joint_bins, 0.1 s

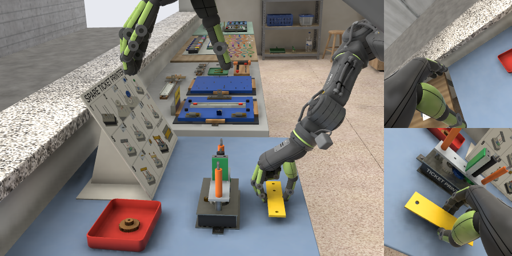R joints 90 78 -123 135 25 -57 85, 373 -292 26, 0 0 -100, 100 -6 0, 31, tips 15 24 124, 24 70 125, 7 70 125, -10 40 63, -21 39 57. L joints 111 20 -73 79 -107 98 -125, 551 66 410, 0 0 -100, -100 0 0, 96, tips 15 12 123, 21 -106 124, 4 -106 125, -13 -107 122, -28 -104 102. Torso joints 416. Base. Camera 503 619 513, 6 -94 -33, -100 -5 -3

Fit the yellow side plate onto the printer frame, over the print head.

134 132 133 132 139 124 120 44 128 128 128 128 128 128 128 128 128 128 128 128 128 128 128 128 128 128 128 128 128 128 255 128 128 128 128 128 128 128 128 128 128 128 128 128 128 128 128 128 128 128
